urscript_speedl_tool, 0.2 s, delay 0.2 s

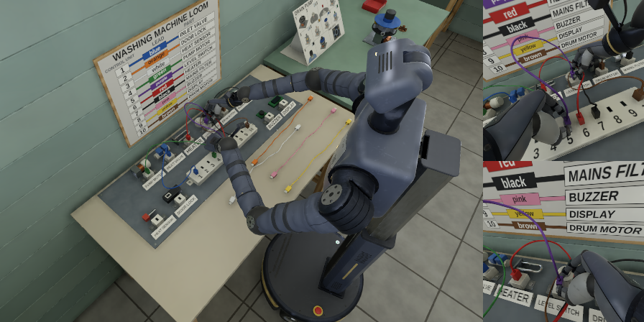R -130 1132 1046, -45 77 -46, -73 -2 68, 3, tips 13 35 124, 18 61 126, 6 45 63, -11 43 56, -22 41 51. L -62 1127 885, 19 93 31, 79 4 -61, 5, tips 15 -33 124, 16 -61 125, 7 -45 63, -10 -43 56, -22 -42 51. Base. Camera 1194, 2 81 58, 100 -3 0

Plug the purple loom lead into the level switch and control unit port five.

speedl(in_tool([-0.010, -0.003, 0.006, 0.00, 0.00, 0.00]), a=5) # right
rq_move(255) # right
set_thumb([0.000, 0.000, 0.000]) # right
set_index([0.000, 0.000, 0.000]) # right
set_middle([0.000, 0.000, 0.000]) # right
set_ring([0.000, 0.000, 0.000]) # right
set_little([0.000, 0.000, 0.000]) # right
speedl(in_tool([-0.016, 0.000, 0.003, 0.00, 0.00, 0.00]), a=5) # left
rq_move(255) # left
set_thumb([0.007, -0.028, -0.016]) # left
set_index([0.009, 0.025, -0.015]) # left
set_middle([0.000, 0.000, 0.000]) # left
set_ring([0.000, 0.000, 0.000]) # left
set_little([0.000, 0.000, 0.000]) # left
set_base([0.000, 0.000, 0.00])
